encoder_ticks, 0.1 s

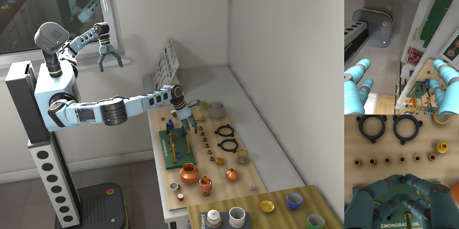R joints 108 40 -116 79 -88 65 -44, 631 -256 144, 35 -5 -94, -13 -99 0, 4, tips 18 -8 130, 19 12 131, -19 4 130, -19 -5 130. L joints 148 100 -116 131 -61 104 52, 307 300 258, 5 -34 -94, 99 16 0, 99, tips 19 58 131, 19 -57 131, -19 -57 131, -19 57 131. Torso joints 650. Base. Camera 329 -1493 1110, 14 81 -57, 97 -22 -8
3282,2503,732,2945,1042,2788,1553,4,18,-8,130,19,12,131,-19,4,130,-19,-5,130,3727,3191,732,3543,1356,3232,2636,99,19,58,131,19,-57,131,-19,-57,131,-19,57,131,650,0,0,2048

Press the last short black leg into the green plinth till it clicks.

3343,2561,711,3157,994,2823,1739,0,18,21,111,19,-32,94,-19,-34,95,-19,34,95,3727,3191,732,3543,1355,3231,2636,99,19,58,131,19,-58,131,-19,-58,131,-19,58,131,650,0,0,2048
